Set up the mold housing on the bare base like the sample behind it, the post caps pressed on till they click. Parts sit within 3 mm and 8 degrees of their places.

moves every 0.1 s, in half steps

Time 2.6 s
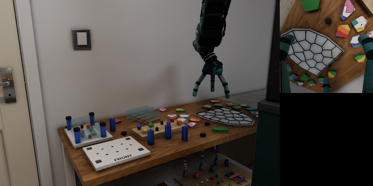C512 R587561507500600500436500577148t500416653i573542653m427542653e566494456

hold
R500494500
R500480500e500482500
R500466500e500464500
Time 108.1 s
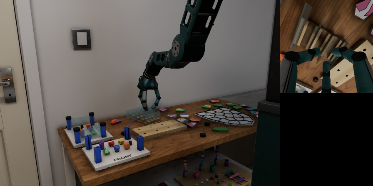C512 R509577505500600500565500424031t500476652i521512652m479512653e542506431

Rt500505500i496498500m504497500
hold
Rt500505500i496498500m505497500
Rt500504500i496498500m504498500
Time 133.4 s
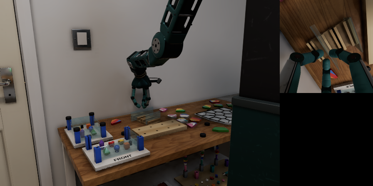C512 R502577514500600499467499406015t500484652i514508653m486508652e526503442

R500500500
hold
R500504500
R499518502
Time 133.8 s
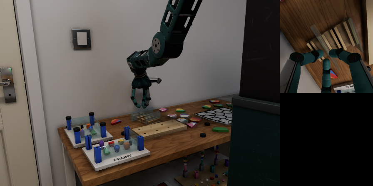C512 R502577514500600500467500406015t500484652i514508653m486508652e526503441

R499534502
R499534502
R500526500
hold
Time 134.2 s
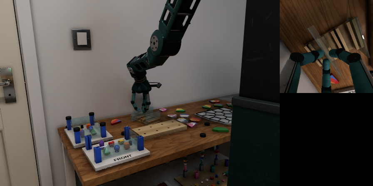C512 R502583515500600500467500406015t500484652i514508653m486508652e525501444

hold
hold
hold
Rt500504500i495497500m504498500
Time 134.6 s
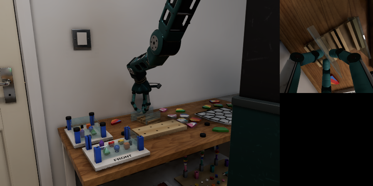C512 R502584515500600500467500406015t500484652i514508653m486508652e525501444

hold
Rt500504501m504498500
Rt500501500i497498498m502499499
Rt500504497i492495495m507496496
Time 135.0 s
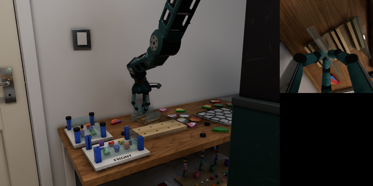C512 R502584515500600500467500406008t500488653i511506653m489506653e525501444

Rt500508494i487493491m512493492
Rt500509495i487492491m512493492
R500496500i486492492
R500486500m510494494
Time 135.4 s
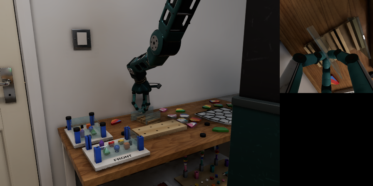C512 R502584515500600500467500406003t500491650i510506652m492504650e525501444

R500474500
R498462495
R494452487500502500500m509495495
R485450465500504500500i486492492m510494494
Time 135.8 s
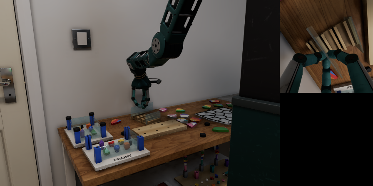C512 R502578514500600500467500406002t500491650i510506652m493504650e526504440

R474452436498504499500
R463462407496506499500
R453472386496508499500
R448478376497508497500
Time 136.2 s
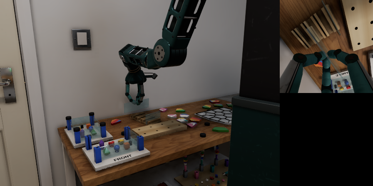C512 R494568496501600499463499407002t500491650i510506652m493504650e527510428

R447480372497508497500
R447480372496508499500
R449480372494510498500
R447480373494510498500
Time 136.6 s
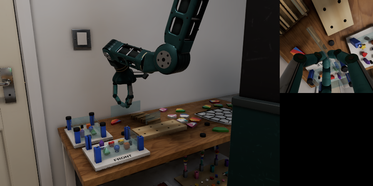C512 R484564470502600497457498410002t500491650i510506652m493504650e528513416

R447480373496508499500
R449486379496506499500
R454498389497504501500
R464516414497504501500
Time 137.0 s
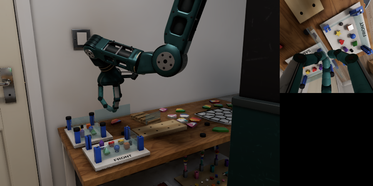C512 R474561445502600496453497412002t500491650i510506652m493504650e525514409

R478534448496506499500
R489534477497506497500
R494520494
R498504499498500499500
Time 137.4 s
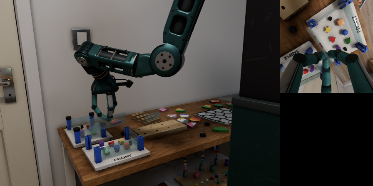C512 R471567438503600495450497413002t500491650i510506652m493504650e523513407

R500500500
hold
R500502500
R502506501497500501500
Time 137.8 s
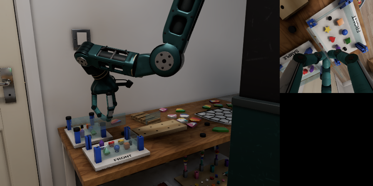C512 R471567438503600494451497413002t500491650i510506652m493504650e523513407

R502510501497498503500
R502512501496498505500
R502512501
R502512501497500503500
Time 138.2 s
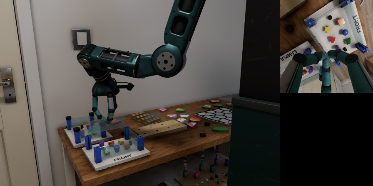C512 R471569438501600492452493413002t500491650i510506652m493504650e525514407

R502512501
R500512500500500500500
R500512500
R500500500500500500500
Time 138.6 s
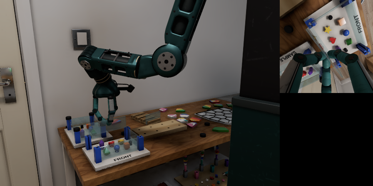C512 R471571438500600491452493413001t500492650i510506652m493504650e525514407

hold
hold
hold
hold
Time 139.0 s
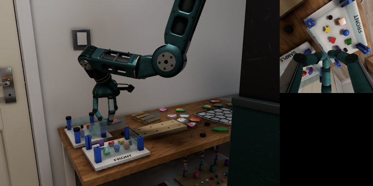C512 R471571438500600491451492413002t500492650i510506652m493504650e525514407

hold
R500490500
R500482500
R500484500
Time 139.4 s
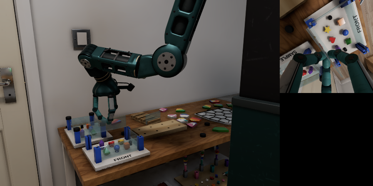C512 R471569438500600491452492413002t500492650i510506652m493504650e525514407

hold
hold
hold
R500502500499500502500
R499506502496502505500
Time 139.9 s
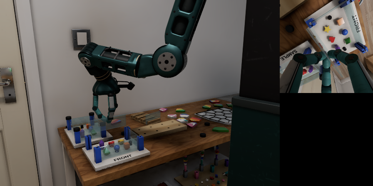C512 R471568438499600491452492413002t500492650i510506652m493504650e525514407

R499510502496502505500
R499510502
R502510501
R504508501
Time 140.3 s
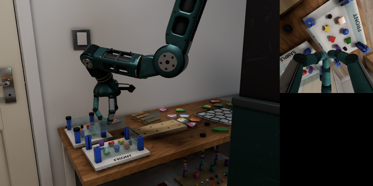C512 R471570438498599489451490413002t500492650i510506652m493504650e526514408

R506508502
R503510503
R502512501
R500510500
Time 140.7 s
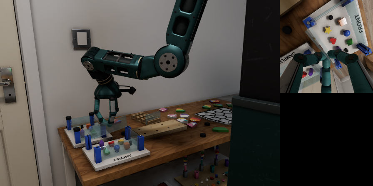C512 R472572438498599489451490413001t500492650i510506652m493504650e527514408

R500506500
hold
R502500501499500502500
R502500501
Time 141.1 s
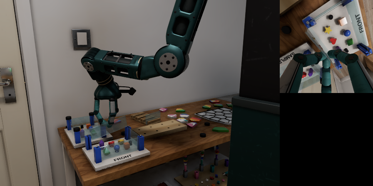C512 R471573438497599489451489413001t500492649i510506652m493504650e527514407

hold
R502496501
R502488501
R502480501
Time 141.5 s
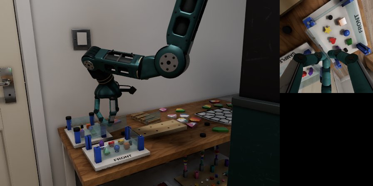C512 R472572438497599489451489413001t500492650i510506652m494504650e527514407

R500476500
R498474499
R498474499
R497478501
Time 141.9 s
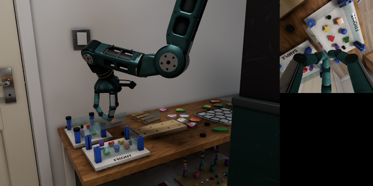C512 R472566438497599489451489413001t500492650i510506652m494504650e527514408

hold
hold
hold
R501502498
R501506498499500502500
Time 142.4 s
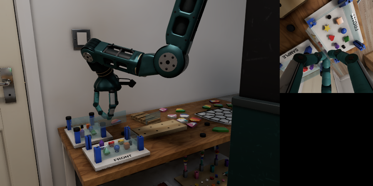C512 R472565439497599489451489413001t500492650i510506652m494504650e526514408

R500510500496502505500
R499512502495502507500
R498512499495502507500
R498512499496502505500
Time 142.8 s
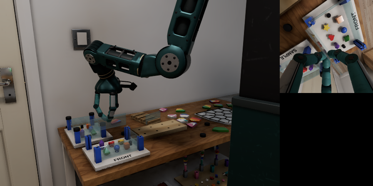C512 R471567438493599487451485414001t500492650i510506652m494504650e528515408

R498512499497502503500
R500510500
R502508501499500502500
R504508501
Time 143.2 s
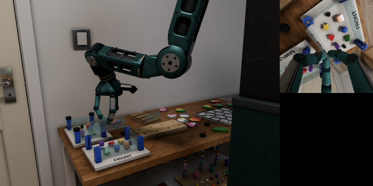C512 R471569438491599485450483415001t500492650i510506652m494504650e529515408

R506508502
R504510501
R502512501
R500510500
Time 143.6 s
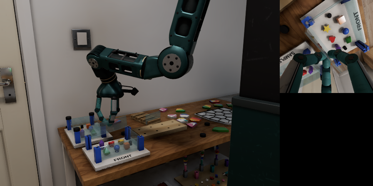C512 R472572439491598485450483415001t500492650i510506652m494504650e529515408

R500506500
hold
hold
R500488500
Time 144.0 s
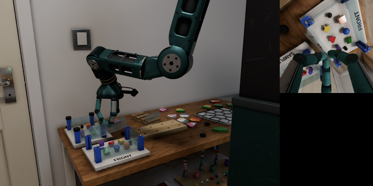C512 R472572438491598485450483415001t500492649i510506652m494504650e529515408

R500474500
R499466502
R500468500
R500478500
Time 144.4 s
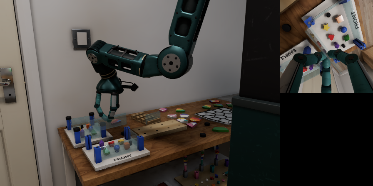C512 R472567439491598485450483415001t500492650i510506652m494504650e529515408

hold
hold
hold
R508480507501500498500
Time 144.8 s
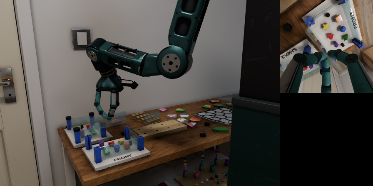C512 R472565439491598485450483415001t500492650i510506652m494504650e529515408

R521462518
R546468537503498497500
R574492555505498493500
R593510573505500491500
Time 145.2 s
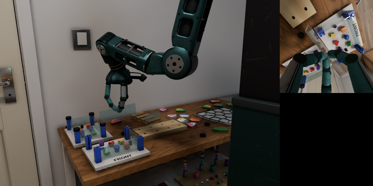C512 R483561447494599487451486414001t500492650i510506652m494504650e533515408

R603522580505500491500
R607526584507500492500
R603530580508498490500
R593536573508498490500
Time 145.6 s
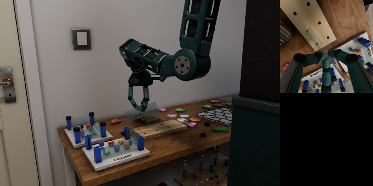C512 R504566464500600491450492414001t500492650i510506652m494504650e541517408

R578544561507500492500
R554550540505500493500
R529548521
R508532507
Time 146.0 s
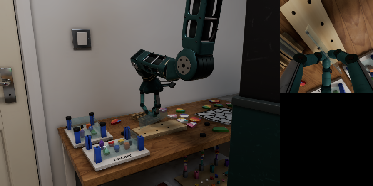C512 R514576472504600493450496413001t500492650i510506652m494504650e543517408

hold
R497502501
R500500500502500501500
hold
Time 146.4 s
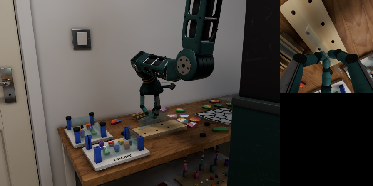C512 R514577472504600494450496413001t500492650i510506652m494504650e543517408

hold
hold
R500504500
R500508500
R500512500
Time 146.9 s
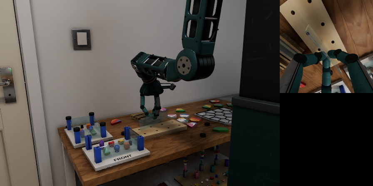C512 R514577472504600494450497413001t500492650i510506652m494504650e543517407

R499512502
R503512503
R505510504
R506510502
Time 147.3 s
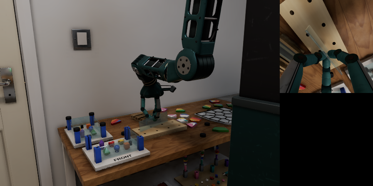C512 R515580472504600494450496413001t500492650i510506652m494504650e543517408

R506510502
R506510502
R504510501
R502508501
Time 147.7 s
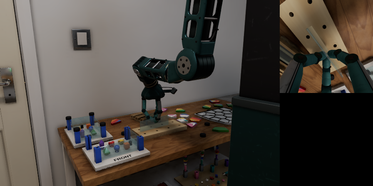C512 R516582473504600494450496413001t500492650i510506652m494504650e543517408

R500506500
R500506500
hold
R500500500
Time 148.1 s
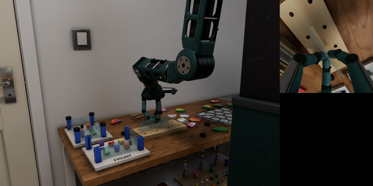C512 R516582473504600494450497413001t500492650i510506652m494503650e543517408

hold
hold
hold
hold
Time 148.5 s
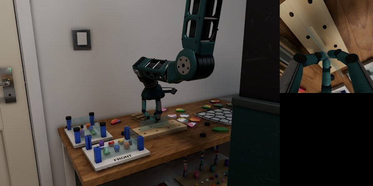C512 R516582473504600494450496413001t500492650i510506652m494503650e543517408

hold
R500496500
R500486500
R495470496
